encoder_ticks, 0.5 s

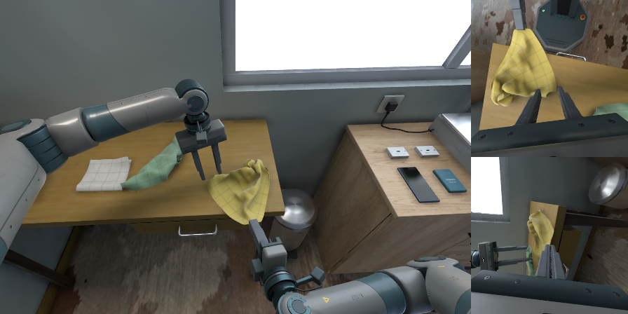R joints 25 33 -97 138 -45 -95 -7, 410 -70 872, 90 17 -40, -40 -1 -91, 2. L joints 72 24 -81 94 83 -90 -91, 577 52 909, -13 -10 -99, -35 94 -5, 44. Torso joints 765. Base. Head -3 49. Camera 133 -4 1488, 66 -3 -75, -5 -100 0
2334,2425,945,3620,1532,970,1970,2,2866,2317,1127,3121,2988,1026,1018,44,765,0,0,2048,2015,2603

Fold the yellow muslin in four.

2334,2425,945,3620,1533,970,1970,0,2851,2288,1067,3164,2866,1033,1102,32,765,0,0,2048,2015,2603
